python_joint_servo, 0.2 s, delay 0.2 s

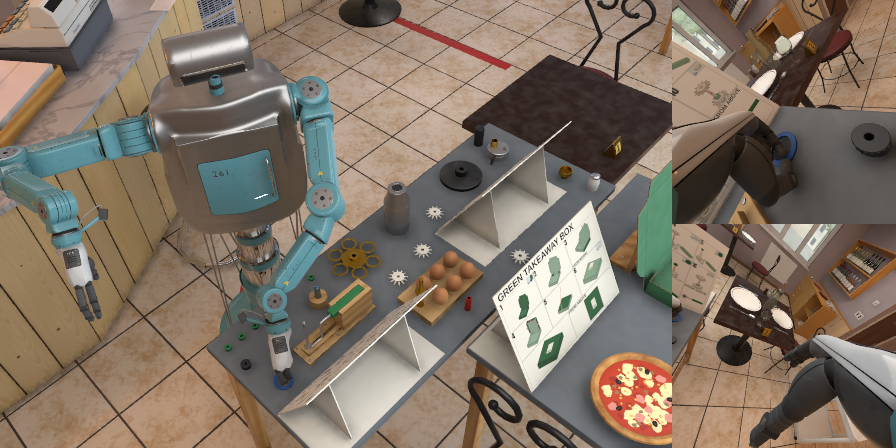R joints 124 82 -107 118 77 -69 38, 450 -378 332, 0 0 -100, 100 1 0, 96, tips 15 -12 123, 21 106 124, 4 106 125. L joints 68 -1 -103 49 37 -50 79, 579 -1 -4, 0 0 -100, -100 0 0, 0, tips 17 -35 106, 19 -55 108, 7 -43 67. Torso joints 400. Base. Camera 1462 31 1486, -67 11 -73, 24 97 -7
right.servo_j([2.160, 1.425, -1.869, 2.062, 1.352, -1.207, 0.672])
right.gripper.move(0.096)
right.move_thumb(0.015, -0.012, 0.123)
right.move_index(0.021, 0.106, 0.124)
right.move_middle(0.004, 0.106, 0.125)
left.servo_j([1.195, -0.024, -1.800, 0.856, 0.641, -0.871, 1.385])
left.gripper.move(0.000)
left.move_thumb(0.017, -0.035, 0.106)
left.move_index(0.019, -0.055, 0.108)
left.move_middle(0.007, -0.043, 0.067)
torso.move(0.400)
base.move(0.000, 0.000, 0.000)

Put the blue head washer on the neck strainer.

left.servo_j([1.248, 0.031, -1.777, 0.983, 0.661, -0.930, 1.364])
left.gripper.move(0.001)
left.move_thumb(0.018, -0.038, 0.105)
left.move_index(0.019, -0.053, 0.107)
left.move_middle(0.006, -0.043, 0.067)
